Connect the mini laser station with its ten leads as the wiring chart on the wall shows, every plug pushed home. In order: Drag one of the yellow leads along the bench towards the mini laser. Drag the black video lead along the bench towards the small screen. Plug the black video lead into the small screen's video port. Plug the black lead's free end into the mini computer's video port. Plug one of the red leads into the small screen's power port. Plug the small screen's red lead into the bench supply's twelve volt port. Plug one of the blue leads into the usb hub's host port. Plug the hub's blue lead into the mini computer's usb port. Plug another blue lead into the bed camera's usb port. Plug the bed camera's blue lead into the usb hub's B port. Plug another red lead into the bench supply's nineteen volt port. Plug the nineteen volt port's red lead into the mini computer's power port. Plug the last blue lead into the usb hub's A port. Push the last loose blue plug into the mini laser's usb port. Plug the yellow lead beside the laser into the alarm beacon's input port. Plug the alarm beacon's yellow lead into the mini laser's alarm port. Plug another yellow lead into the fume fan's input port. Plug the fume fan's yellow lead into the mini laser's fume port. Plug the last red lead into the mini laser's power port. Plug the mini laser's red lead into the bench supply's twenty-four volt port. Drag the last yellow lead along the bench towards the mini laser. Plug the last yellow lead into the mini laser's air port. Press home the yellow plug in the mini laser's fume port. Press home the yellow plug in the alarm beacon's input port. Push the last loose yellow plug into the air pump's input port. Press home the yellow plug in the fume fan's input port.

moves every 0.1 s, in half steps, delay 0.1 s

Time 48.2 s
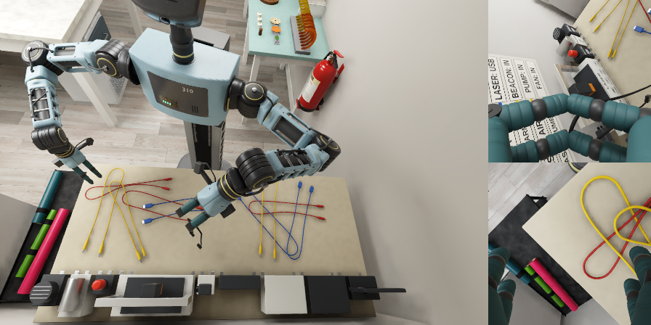C562 R365722347499600500577501436112t519434631i519566631m481566631r481434631e341655421 L482641282434566465542571556000t519503610i519494611m481495609r481505609e573640338

B500500501
B500502503
B501503505
B502504507
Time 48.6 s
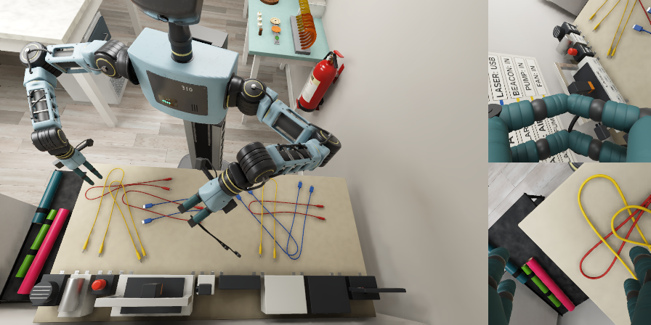C562 R364723347500600499577499437112t519434631i519566631m481566631r481434631e341655419 L481640283435567464542571556000t519503610i519494611m481495609r481505609e575640339

B503505509
B503506510
B502507511
B502507513
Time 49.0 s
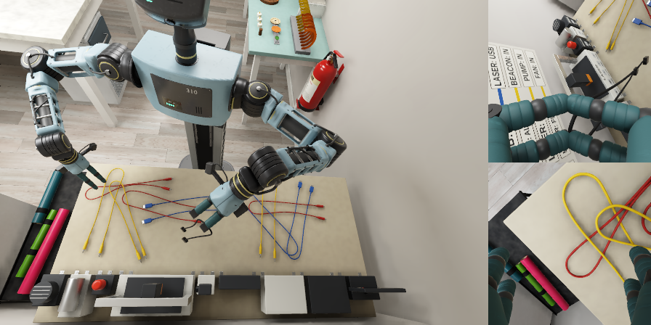C562 R369722342500600500579500439112t519434631i519566631m481566631r481434631e343655414 L487641281436567462540571558000t519503610i519494611m481495609r481505609e579640340

B503508514
B504509515
B504509515
B504509516
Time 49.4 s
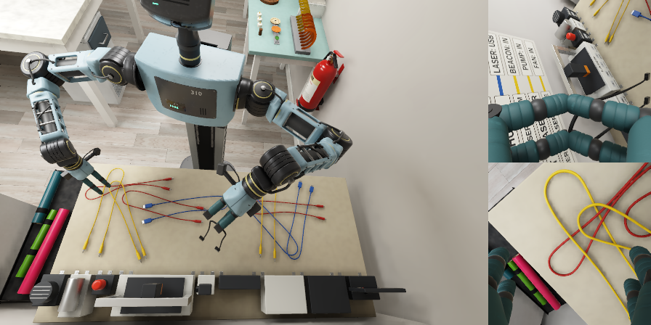C562 R374722337500600500581500442112t519434631i519566631m481566631r481434631e346655407 L496640281437567460538571559000t519503610i519494611m481495609r481505609e585640342

B504510517
B504510517
B504510517
B504510517
